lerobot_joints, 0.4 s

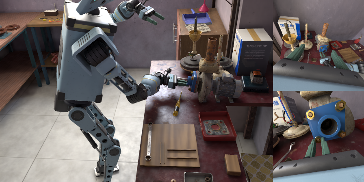R joints 49 2 -64 66 -54 -76 -87, 596 -76 823, 91 -38 -16, -37 -93 7, 18. L joints 65 55 -28 130 -110 58 14, 491 167 1180, 64 -67 -39, -72 -69 0, 90. Torso joints 472. Base. Camera -50 -1456 1773, 18 82 -55, 97 -25 -6
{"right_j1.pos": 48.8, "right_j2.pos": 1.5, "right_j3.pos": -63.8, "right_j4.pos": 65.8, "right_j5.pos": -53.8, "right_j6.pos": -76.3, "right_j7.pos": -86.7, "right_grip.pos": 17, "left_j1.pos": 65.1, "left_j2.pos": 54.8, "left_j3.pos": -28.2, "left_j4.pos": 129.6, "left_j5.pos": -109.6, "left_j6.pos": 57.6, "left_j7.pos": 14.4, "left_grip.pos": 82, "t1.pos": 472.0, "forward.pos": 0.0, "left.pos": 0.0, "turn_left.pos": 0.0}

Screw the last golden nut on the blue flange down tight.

{"right_j1.pos": 45.0, "right_j2.pos": -0.5, "right_j3.pos": -56.8, "right_j4.pos": 66.0, "right_j5.pos": -60.1, "right_j6.pos": -72.6, "right_j7.pos": -37.6, "right_grip.pos": 13, "left_j1.pos": 65.0, "left_j2.pos": 54.8, "left_j3.pos": -28.2, "left_j4.pos": 129.7, "left_j5.pos": -109.7, "left_j6.pos": 57.5, "left_j7.pos": 14.5, "left_grip.pos": 82, "t1.pos": 472.6, "forward.pos": -0.1, "left.pos": 0.0, "turn_left.pos": 0.0}
